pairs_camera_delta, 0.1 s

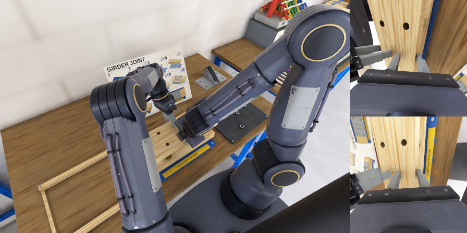R 37 79 744, -15 30 94, 57 80 -17, 45. L -16 23 787, 31 79 54, -51 -34 79, 45. Base. Camera 760, 3 -65 -76

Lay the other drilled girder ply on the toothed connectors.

R: position x=-6 y=-4 z=+5 rotation rx=+1.3 ry=-0.9 rz=+0.8 grip=-3 | L: position x=+7 y=+10 z=-1 rotation rx=-2.0 ry=+1.1 rz=-0.3 grip=-3
